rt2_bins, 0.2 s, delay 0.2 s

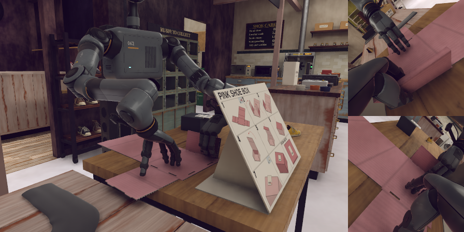R 591 -275 820, 1 -2 -100, -15 99 -2, 96, tips 17 -13 122, 29 106 123, 6 106 125, -18 107 121. L 614 -56 822, -1 2 -100, -13 99 2, 10, tips 16 -36 124, 25 -59 124, 6 -64 124, -14 -63 120. Base. Camera 1128 -696 1119, -72 66 -20, 67 74 1

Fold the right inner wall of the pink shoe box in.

0 128 128 128 128 128 128 0 128 128 128 128 128 128 128 128 128 128 128 128 128 128 128 128 128 128 243 129 129 128 128 128 129 128 130 128 128 129 128 128 128 128
